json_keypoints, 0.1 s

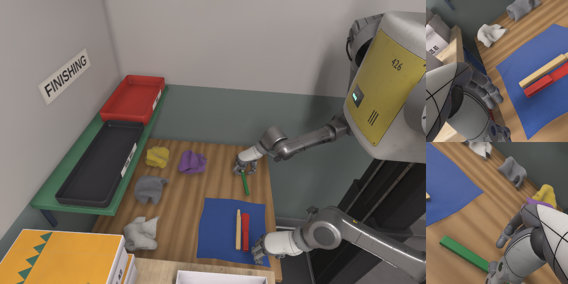R 376 -171 45, -1 1 -100, 99 17 -1, 13, tips 16 30 122, 18 71 124, 7 47 80, -11 44 71. L 309 210 102, 0 0 -100, -100 0 0, 40, tips 14 -23 134, 25 -79 136, 6 -79 136, -12 -79 131. Base. Camera 495 572 885, 3 -75 -66, -100 -8 4
{"right": {"points": [377.8, -172.5, 164.8, 360.3, -174.1, 45.0, 392.5, -168.5, 44.6], "thumb": [16.3, 30.1, 122.2], "index": [17.8, 71.0, 123.6], "middle": [6.8, 46.9, 80.3], "ring": [-10.5, 44.0, 71.4]}, "left": {"points": [309.9, 210.3, 222.2, 279.7, 210.5, 102.3, 339.2, 210.2, 102.1], "thumb": [14.0, -22.9, 134.1], "index": [24.8, -78.5, 135.6], "middle": [6.2, -78.7, 135.7], "ring": [-11.7, -79.1, 131.5]}, "base": [0.0, 0.0, 0.000]}

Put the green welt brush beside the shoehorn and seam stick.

{"right": {"points": [375.0, -181.4, 162.1, 358.4, -184.1, 42.1, 390.6, -178.8, 42.0], "thumb": [16.1, 29.9, 122.3], "index": [17.6, 71.0, 123.6], "middle": [6.4, 47.2, 79.7], "ring": [-10.5, 44.1, 71.5]}, "left": {"points": [309.9, 210.3, 222.3, 279.6, 210.5, 102.4, 339.2, 210.2, 102.1], "thumb": [14.1, -22.7, 134.1]}}
